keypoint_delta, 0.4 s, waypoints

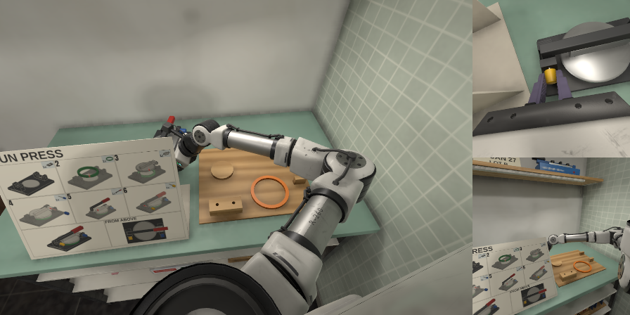R -237 555 465, -69 71 10, 11 -4 99, 20. Base. Camera 609, 0 75 66, 100 0 0

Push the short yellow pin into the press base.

R491499501501500520497501480 B500500500
